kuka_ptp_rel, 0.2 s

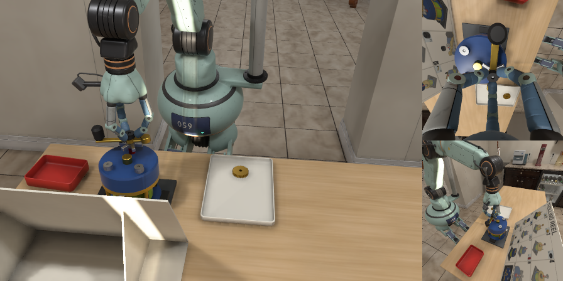R joints 0 20 76 -1 73 -161, 531 2 187, 0 -1 -100, -95 32 0, 19, tips 0 -17 147, 16 8 147, -16 9 146. Torso joints 158. Base. Camera 1197 334 661, -80 -18 -57, -22 98 0

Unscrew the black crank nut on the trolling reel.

PTP_REL {A1 0.02, A2 0.18, A3 -0.54, A4 0.06, A5 0.49, A6 18.41}
GRIP(23.7)
SET_thumb({thumb_x 0.0, thumb_y -2.6, thumb_z 0.5})
SET_index({index_x 1.5, index_y 1.6, index_z 0.1})
SET_middle({middle_x -2.2, middle_y 1.2, middle_z 0.1})
